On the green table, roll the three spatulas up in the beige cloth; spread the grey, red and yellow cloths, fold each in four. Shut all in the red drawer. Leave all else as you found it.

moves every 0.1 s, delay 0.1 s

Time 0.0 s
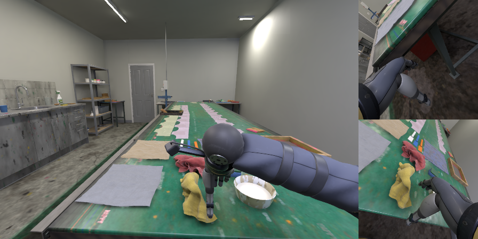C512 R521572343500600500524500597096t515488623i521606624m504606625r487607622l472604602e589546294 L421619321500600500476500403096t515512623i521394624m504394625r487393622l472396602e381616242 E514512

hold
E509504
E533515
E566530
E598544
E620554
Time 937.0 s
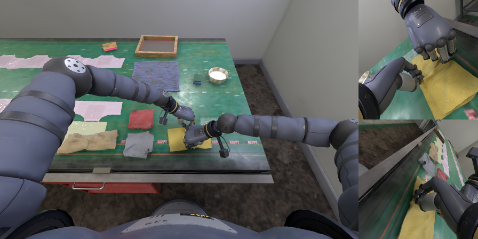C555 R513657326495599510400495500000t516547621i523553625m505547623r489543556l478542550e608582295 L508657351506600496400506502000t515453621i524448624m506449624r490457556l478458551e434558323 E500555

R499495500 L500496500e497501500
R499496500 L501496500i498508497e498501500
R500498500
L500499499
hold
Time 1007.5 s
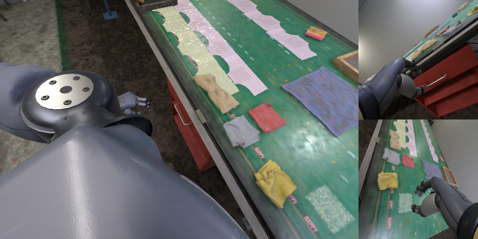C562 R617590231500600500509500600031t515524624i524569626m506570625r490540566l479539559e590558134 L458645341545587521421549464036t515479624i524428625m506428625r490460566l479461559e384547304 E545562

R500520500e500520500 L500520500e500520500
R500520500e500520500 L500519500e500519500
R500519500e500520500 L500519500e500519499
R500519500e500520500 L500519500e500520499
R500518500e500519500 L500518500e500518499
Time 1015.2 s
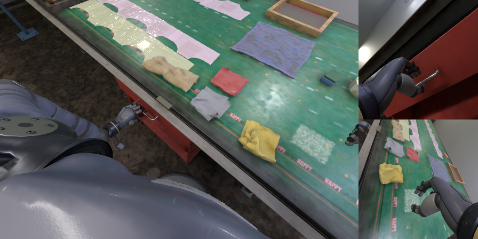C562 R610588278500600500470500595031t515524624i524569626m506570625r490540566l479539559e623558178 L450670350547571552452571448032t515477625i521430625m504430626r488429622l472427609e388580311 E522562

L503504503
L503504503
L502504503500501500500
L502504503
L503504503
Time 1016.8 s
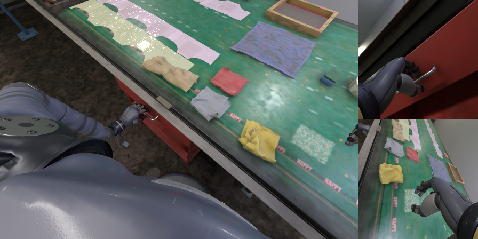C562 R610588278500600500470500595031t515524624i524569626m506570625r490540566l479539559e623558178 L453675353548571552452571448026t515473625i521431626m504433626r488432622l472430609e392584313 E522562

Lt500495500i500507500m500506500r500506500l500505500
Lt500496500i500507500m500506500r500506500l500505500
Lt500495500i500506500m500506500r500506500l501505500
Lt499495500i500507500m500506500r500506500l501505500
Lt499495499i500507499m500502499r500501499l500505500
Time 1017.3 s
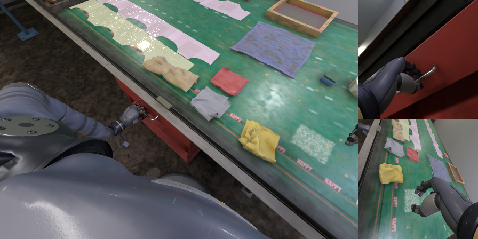C562 R610588278500600500470500595031t515524624i524569626m506570625r490540566l479539559e623558178 L454675353548571552452571448009t515465625i521441626m504442626r488441622l473438609e392585313 E522562

Lt500495500i500507500r500500499l500505500
Lt501492497i499505498m500504498r500503499l500509500
Lt502480492i499512495m500509497r500503499
Lt504470485i498518491m501512495r501505498
Lt504468484i499518491r501506498
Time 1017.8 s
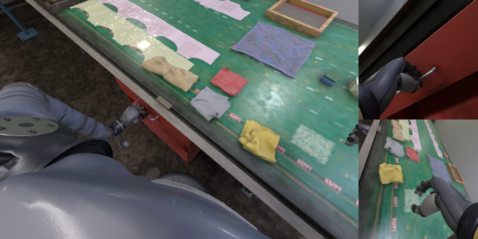C562 R610588278500600500470500595031t515524624i524569626m506570625r490540566l479539559e623558178 L454675353548571552452571448003t515462624i521445626m504444626r487442622l472446610e392585313 E522562

Lr500505498l501503499
Li499517492r500504499l501504499
hold
Lr501504498
hold
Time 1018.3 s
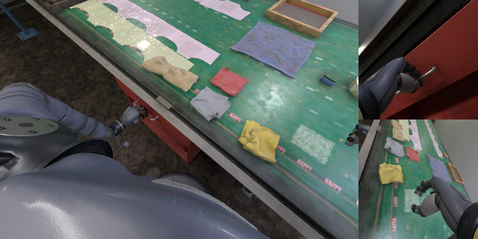C562 R610588278500600500470500595031t515524624i524569626m506570625r490540566l479539559e623558178 L454675353548571552451571449001t515461624i517445625m505446625r487443622l472446610e393585313 E522562

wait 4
Li503518492r500504499l502505498
hold
hold
Lm500510495l502504499
L496498497
L494498495
L493499494
L492499492
R499499498 L491498491
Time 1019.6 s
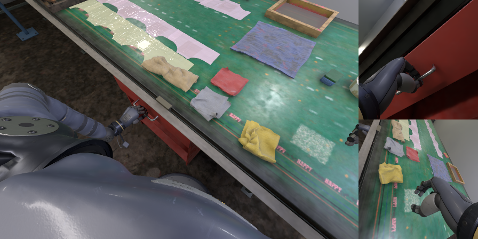C562 R609588277500600500470500595031t515524624i524569626m506570625r490540566l479539559e623558178 L453675352548571552451571449001t515461624i517445625m504445626r487442622l471446610e392585312 E522562

L489498490
L488498488499500500500
R498499498 L487498487
L487498486499499500500
L487498487
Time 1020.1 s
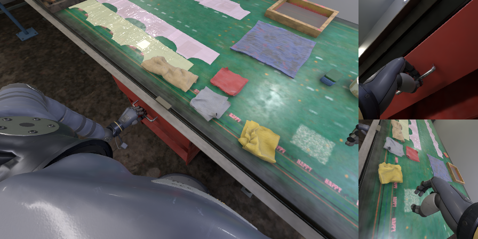C562 R609588277500600500470500595031t515524624i524569626m506570625r490540566l479539559e623558177 L452675351548571552450571450002t515461623i517444625m504445626r487442622l471446610e391584311 E522562

L490498490
R500499499 L494498494
L496498496500500499500
R501500499 L495498496
L495498495
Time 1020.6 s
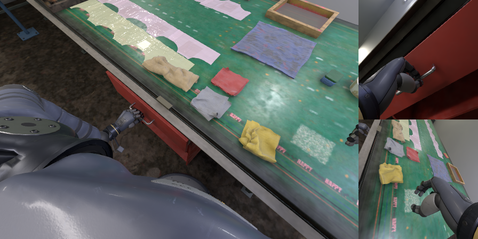C562 R610588277500600500470500595031t515524624i524569626m506570625r490540566l479539559e623558178 L448675347547571552450570450001t515461624i517445625m504446626r487443622l471447610e390584310 E522562

L494498494500499499500
R499500500 L494498494
L495498495500500499500
L495498495
L494498494
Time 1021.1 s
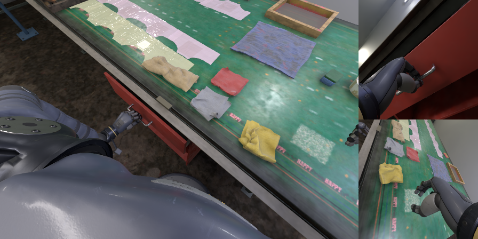C562 R610588277500600500470500595031t515524624i524569626m506570625r490540566l479539559e623558178 L446675345547570553450571450001t515461624i517445625m504446626r487443622l471447610e389584309 E522562

L494498494500499499500
L495498495
L495498495500500499500
L495498495
L495498494
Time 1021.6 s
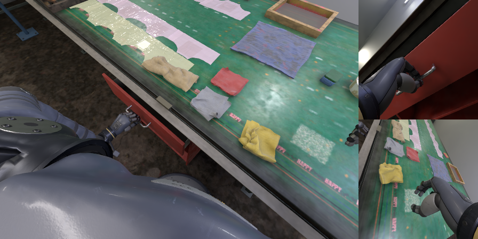C562 R610588277500600500470500595031t515524624i524569626m506570625r490540566l479539559e623558178 L444675343547570553450571451001t515461624i517445625m504446626r487443622l471447610e388584308 E522562

L495498494
L495498494
L495498494500499499500
L495498494
L495498495500500499500
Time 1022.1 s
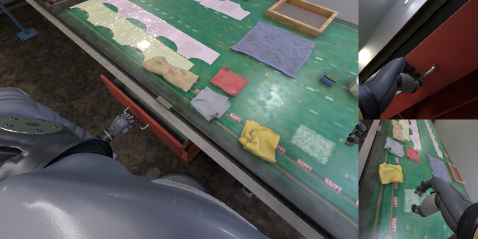C562 R610588277500600500470500595031t515524624i524569626m506570625r490540566l479539559e623558178 L442675340547570554450571451000t515461624i517445625m504446626r487443622l471447610e388584307 E522562

L495498495
L495498494
L495498494501499500500
L495498494
L495498494
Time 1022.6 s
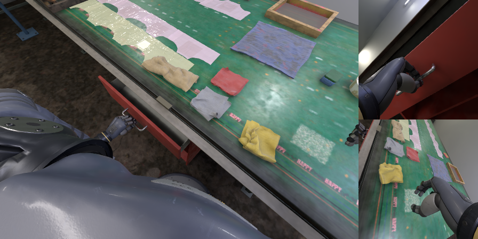C562 R610588277500600500470500595031t515524624i524569626m506570625r490540566l479539559e623558178 L440675338547570554450572452000t515461624i517445625m504446626r487443622l471447610e387584306 E522562

L495498494
L495498494
L495498495
L495498494
L495498494
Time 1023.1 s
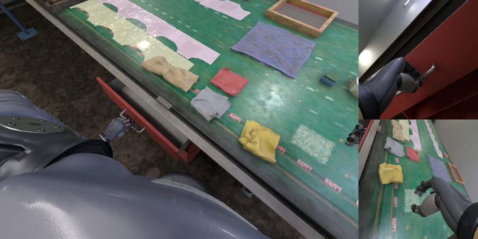C562 R610588277500600500470500595031t515524624i524569626m506570625r490540566l479539559e623558178 L438675336547569555450572452000t515461624i517445625m504446626r487443622l471447610e386584306 E522562

L495498494
L495498495500499498500
L495498495
L495498495501500499500
L495498494
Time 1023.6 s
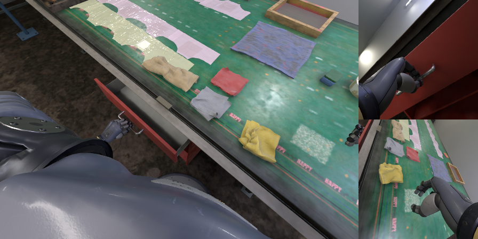C562 R610588277500600500470500595031t515524624i524569626m506570625r490540566l479539559e623558178 L436675334547569555451572452000t515461624i517445625m504446626r487443622l471447610e386584305 E522562

L495498494
L495498494500499499500
L496498495
L496498495
L495498494
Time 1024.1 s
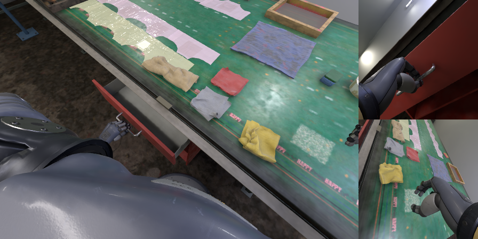C562 R610588277500600500470500595031t515524624i524569626m506570625r490540566l479539559e623558178 L434675331547568556451573453000t515461624i517446625m504446625r487443622l471447610e386584304 E522562

L495498494501500500500
L495498494
L496498494
L495498494
L495498494
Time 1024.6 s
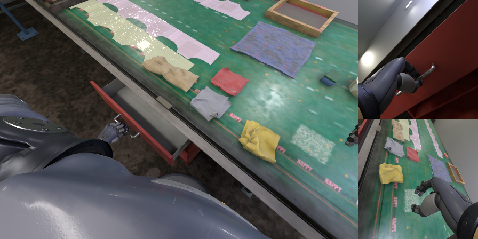C562 R610588277500600500470500595031t515524624i524569626m506570625r490540566l479539559e623558178 L431675329547568556450573453000t515461623i517445625m504446625r487443622l471448610e385584303 E522562

L495498494
L496498494500499499500
L496498494
L496498495
L496498494501500499500
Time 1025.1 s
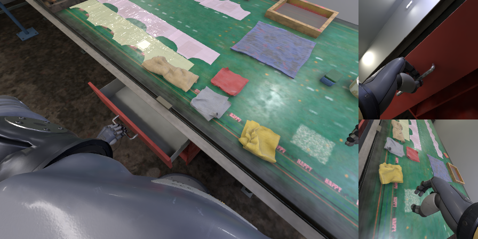C562 R610588277500600500470500595031t515524624i524569626m506570625r490540566l479539559e623558178 L429675327547568557450573453000t515461623i517446625m504446625r487443622l471448610e385585302 E522562

L495498494
L495498494
L496498494
L496498494
L495498494
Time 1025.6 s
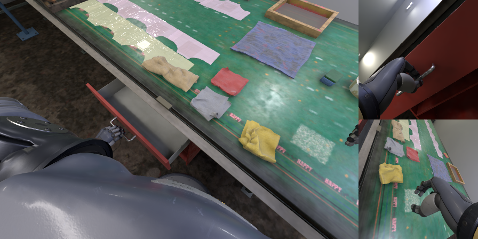C562 R610588277500600500470500595031t515524624i524569626m506570625r490540566l479539559e623558178 L427675324547567557450574454000t515461623i517446625m504446625r487443622l471448610e384585301 E522562

L495498494
L495498494
L496498494
L496498494
L495498494
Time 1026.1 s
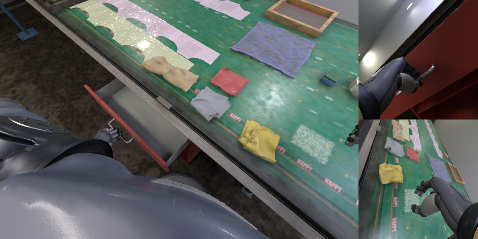C562 R610588277500600500470500595031t515524624i524569626m506570625r490540566l479539559e623558178 L425675322547567557450574454000t515461623i517446625m504446625r487443622l471448610e384585300 E522562

L495498494
L496498494
L496498494
L495498494
L495498494
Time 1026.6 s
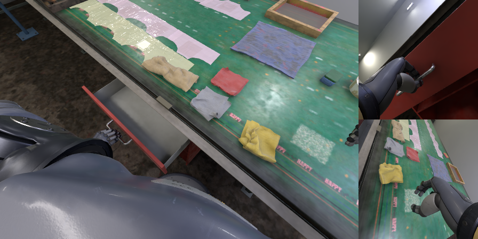C562 R610588277500600500470500595031t515524624i524569626m506570625r490540566l479539559e623558178 L423675320547567557450574454000t515461623i517446625m504446625r487443622l471448610e384586299 E522562

L496498494
L496498494501499499500
L496498494
L495498494
L495498494
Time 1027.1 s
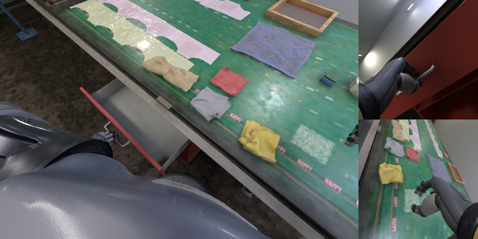C562 R610588277500600500470500595031t515524624i524569626m506570625r490540566l479539559e623558178 L421675317547567558451574455000t515461623i517446625m504446625r487443622l471448610e384586298 E522562

L497498495
hold
hold
L499498497
L497497496499500500500
